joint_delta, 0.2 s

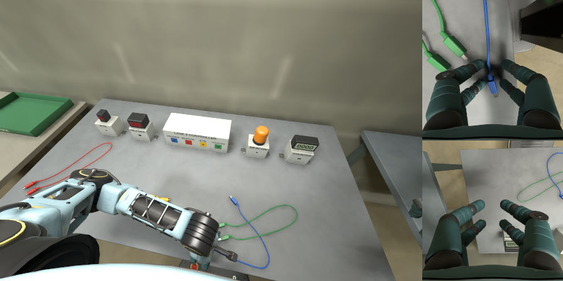R joints 77 111 -60 135 105 -98 -63, 284 -392 292, 0 0 -100, 0 100 0, 22, tips 19 -19 131, 19 19 131, -19 19 131, -19 -19 131. L joints 40 31 -97 131 36 -92 89, 186 42 18, -1 -4 -100, -98 21 0, 24, tips 19 20 131, 19 -20 131, -19 -20 131, -19 20 131. Torso joints 792. Base. Head 12 50. Camera 127 14 637, 62 13 -77, 20 -98 0

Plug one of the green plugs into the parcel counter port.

R500500500500500500500501t500500500i500500500m500500500r500500500 L512496523537529460513499t500500500i500500500m500500500r500500500 B500500500 E499500
